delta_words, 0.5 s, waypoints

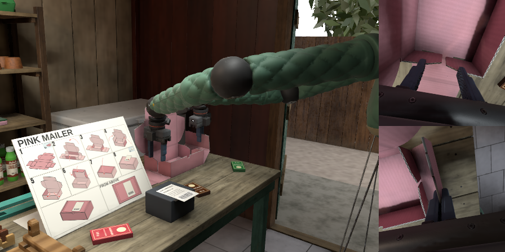R 58 440 1576, 1 99 12, 61 -11 78, 2. L -125 462 1374, -1 100 1, 78 2 -62, 58. Base. Camera 538, 0 23 97, 100 -2 0

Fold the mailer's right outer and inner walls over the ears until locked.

R left 3 near 3 tipaway 0 open 27 L right 1 down 18 near 3 tipnear 1 open 4 B500500500
